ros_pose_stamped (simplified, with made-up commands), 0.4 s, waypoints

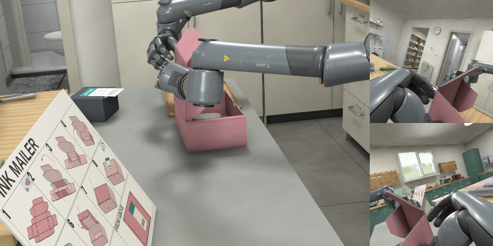R 569 -116 963, -41 78 -46, 73 59 35, 41, tips 17 18 124, 26 75 125, 6 75 124, -15 75 121. L 546 90 959, -24 -85 -48, -85 42 -32, 40, tips 17 -18 123, 26 -75 125, 6 -75 124, -15 -75 121. Base. Camera 557 1354 1321, 0 -94 -35, -100 3 -7
right_pose: {position: {x: 0.5689, y: -0.1155, z: 0.9626}, orientation: {x: -0.284, y: -0.807, z: -0.351, w: 0.380}}
right_gripper: {position: 0.0406}
right_thumb: {thumb_x: 0.0167, thumb_y: 0.0179, thumb_z: 0.1237}
right_index: {index_x: 0.0261, index_y: 0.0747, index_z: 0.1245}
right_middle: {middle_x: 0.0056, middle_y: 0.0754, middle_z: 0.1243}
right_ring: {ring_x: -0.0151, ring_y: 0.0750, ring_z: 0.1211}
left_pose: {position: {x: 0.5458, y: 0.0899, z: 0.9586}, orientation: {x: 0.382, y: -0.770, z: 0.379, w: 0.344}}
left_gripper: {position: 0.0402}
left_thumb: {thumb_x: 0.0168, thumb_y: -0.0181, thumb_z: 0.1234}
left_index: {index_x: 0.0261, index_y: -0.0747, index_z: 0.1248}
left_middle: {middle_x: 0.0056, middle_y: -0.0750, middle_z: 0.1244}
left_ring: {ring_x: -0.0151, ring_y: -0.0753, ring_z: 0.1206}
base: {forward: 0.0000, left: 0.0000, turn_left: 0.000}

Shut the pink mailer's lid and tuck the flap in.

right_pose: {position: {x: 0.5357, y: -0.1184, z: 0.9482}, orientation: {x: -0.245, y: -0.836, z: -0.390, w: 0.299}}
right_gripper: {position: 0.0398}
right_thumb: {thumb_x: 0.0168, thumb_y: 0.0186, thumb_z: 0.1236}
right_index: {index_x: 0.0264, index_y: 0.0747, index_z: 0.1245}
right_ring: {ring_x: -0.0153, ring_y: 0.0746, ring_z: 0.1213}
left_pose: {position: {x: 0.5118, y: 0.0835, z: 0.9447}, orientation: {x: 0.345, y: -0.805, z: 0.407, w: 0.260}}
left_gripper: {position: 0.0396}
left_thumb: {thumb_x: 0.0171, thumb_y: -0.0188, thumb_z: 0.1232}
left_index: {index_x: 0.0265, index_y: -0.0744, index_z: 0.1248}
left_middle: {middle_x: 0.0056, middle_y: -0.0747, middle_z: 0.1244}
left_ring: {ring_x: -0.0153, ring_y: -0.0748, ring_z: 0.1206}
